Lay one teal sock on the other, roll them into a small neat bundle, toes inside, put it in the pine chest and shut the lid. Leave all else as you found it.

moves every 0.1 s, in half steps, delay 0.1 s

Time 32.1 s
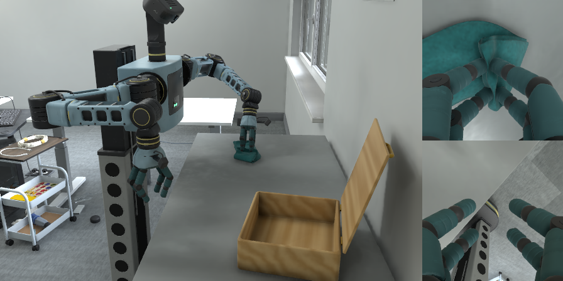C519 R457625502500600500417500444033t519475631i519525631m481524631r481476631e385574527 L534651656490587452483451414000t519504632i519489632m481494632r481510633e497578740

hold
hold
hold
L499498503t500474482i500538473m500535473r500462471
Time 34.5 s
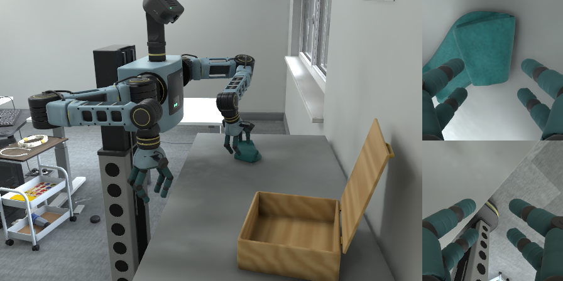C519 R457626502500600500417500444033t519475631i519525631m481524631r481476631e385574527 L525645645526591534445543428057t519537631i519463631m481463631r481537631e532575697

hold
hold
hold
L514524503t500495500i500505500m500505500r500495500
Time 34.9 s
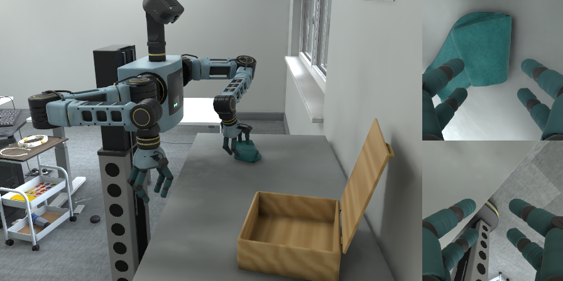C519 R457625502500600500417500444033t519475631i519525631m481524631r481476631e385574527 L524645645527590535445544429057t519537631i519463631m481463631r481537631e533575696

L529546501
L529554503t500495500i500505500m500505500r500495500
L518548501t500495500i500505500m500505500r500495500
L508532503t500495500i500505500m500505500r500495500
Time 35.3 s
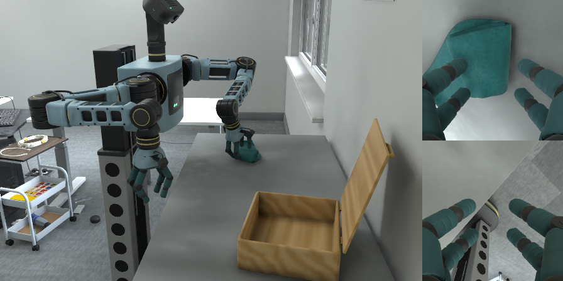C519 R457625502500600500417500444033t519475631i519525631m481524631r481476631e385574527 L527650645527590535445544429049t519532631i519467631m481467631r481533631e532577696

L501518502t500495500i500505500m500505500r500495500
L502508504t500495500i500505500m500505500r500495500
L499506503t500495500i500505500m500505500r500495500
L500506504t500495500i500505500m500505500r500495500
